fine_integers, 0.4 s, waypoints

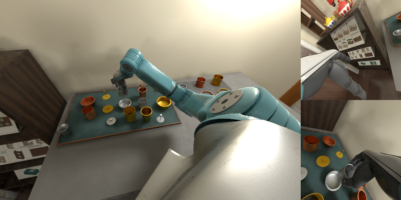R 541 -343 933, 1 1 -100, 98 -22 1, 40, tips 15 18 124, 21 73 125, 4 73 125. L 516 257 1015, 0 0 -100, -100 0 0, 96, tips 15 12 123, 21 -106 124, 4 -106 125. Base. Head -52 45. Camera 132 -64 1329, 44 -55 -71, -79 -62 0
54052,-34332,93253,-24477,-19646,-249,4024,1510,1788,12440,2075,7338,12525,383,7284,12496,51604,25701,101476,22205,-22205,17,9600,1519,1200,12309,2117,-10566,12424,410,-10620,12530,0,0,0,-9037,7868

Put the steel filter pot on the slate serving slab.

46940,-47620,92947,-26509,-16758,-262,2535,1621,3284,12151,2111,6290,12287,404,6945,12351,51602,25704,101480,22213,-22203,10,9600,1519,1200,12309,2117,-10566,12424,410,-10620,12530,0,1,0,-9026,7865
